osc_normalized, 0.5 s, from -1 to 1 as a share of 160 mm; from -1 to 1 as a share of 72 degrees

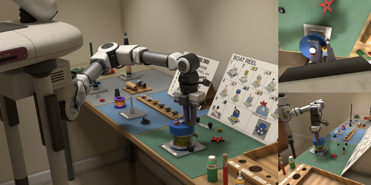R 645 -215 119, 0 1 -100, 12 -99 -1, 16. Camera -443 -1269 744, 60 74 -31, 76 -65 -8

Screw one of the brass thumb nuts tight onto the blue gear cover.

[0.001, -0.003, -0.001, -0.001, 0.011, -0.812, 1.00]
